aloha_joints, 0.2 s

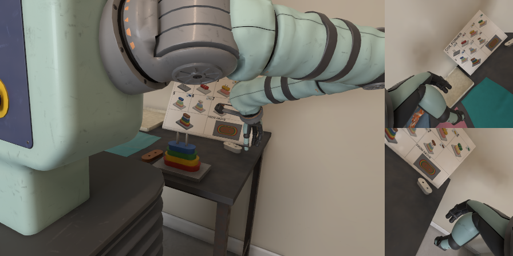R joints 71 66 -85 115 59 -79 117, 500 -235 99, 0 -1 -100, 98 -22 0, 43, tips 12 11 104, 17 67 105, 3 67 105. L joints 43 68 -4 125 109 -126 89, 450 302 331, 0 0 -100, -100 0 0, 52, tips 13 -7 104, 18 -72 106, 4 -72 105. Torso joints 265. Base. Camera -226 -373 407, 85 40 -34, 43 -90 3
[0.750, 1.181, -0.067, 2.183, 1.908, -2.203, 1.560, 0.65, 0.013, -0.007, 0.104, 0.018, -0.072, 0.106, 0.004, -0.072, 0.105, 1.237, 1.152, -1.478, 2.002, 1.023, -1.381, 2.041, 0.54, 0.012, 0.011, 0.104, 0.017, 0.067, 0.105, 0.003, 0.067, 0.105, 0.265, 0.000, 0.000, 0.000]

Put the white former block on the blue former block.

[0.748, 1.183, -0.065, 2.184, 1.909, -2.203, 1.560, 0.65, 0.013, -0.007, 0.105, 0.018, -0.072, 0.106, 0.004, -0.072, 0.105, 1.268, 1.000, -1.458, 1.761, 1.077, -1.369, 1.992, 0.54, 0.012, 0.011, 0.104, 0.017, 0.068, 0.105, 0.004, 0.067, 0.105, 0.265, 0.000, 0.000, 0.000]
